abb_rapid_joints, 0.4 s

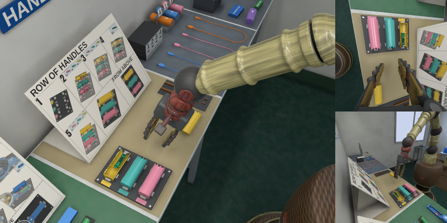R joints 8 8 31 92 1 31 97, 656 -85 101, 30 -4 -95, 92 -26 30, 46. Torso joints 111. Camera 536 403 864, 11 -61 -79, -98 -21 2
MoveAbsJ [7.9,8.0,31.4,91.8,0.7,31.0,97.1], vmax, fine, tool0;
g_MoveTo 46.1;
Set_torso [110.9];

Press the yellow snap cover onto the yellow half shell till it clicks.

MoveAbsJ [17.4,7.1,31.9,93.9,1.0,33.4,88.7], vmax, fine, tool0;
